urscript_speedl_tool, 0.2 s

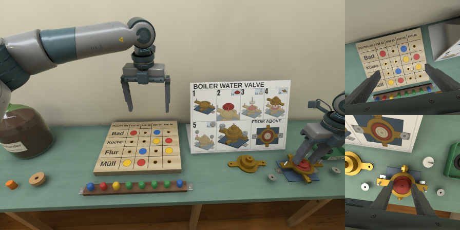R 488 498 356, 0 100 0, 100 0 4, 52. L -90 356 488, 0 100 0, 100 0 -4, 128. Base. Camera 564, 0 62 78, 100 0 0

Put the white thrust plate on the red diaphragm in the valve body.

speedl(in_tool([0.115, 0.111, -0.091, 0.01, -0.01, 0.00]), a=5) # right
rq_move(146) # right
speedl(in_tool([0.000, 0.000, 0.000, 0.00, 0.00, 0.00]), a=5) # left
rq_move(0) # left
set_base([0.000, 0.000, 0.00])
